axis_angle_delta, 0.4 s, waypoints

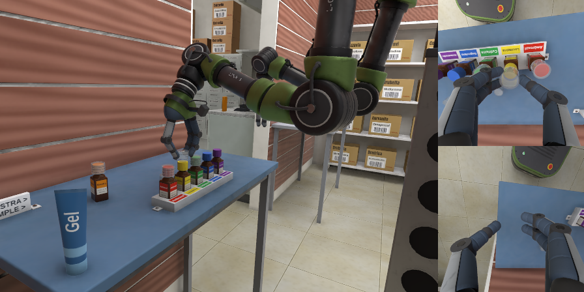R 477 -182 945, -3 6 -100, -42 90 7, 34, tips 0 -26 145, 12 25 147, -12 25 147. L 405 289 911, 0 -6 -100, -3 100 -6, 24, tips 0 20 145, 12 -21 146, -12 -21 146. Base. Camera -155 765 1091, 66 -72 -22, -73 -68 4

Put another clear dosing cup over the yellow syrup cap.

right position: 0.0 0.0 0.0; gripper: 3.4; thumb: 0.0 0.0 0.0; index: 0.0 0.1 0.0; middle: 0.0 0.0 0.0
left position: 0.0 0.0 -2.3; gripper: 0.8; thumb: 0.0 -1.0 -0.3; index: 0.0 1.0 -0.3; middle: 0.0 0.8 -0.3
base: 0.0 0.0 0.0
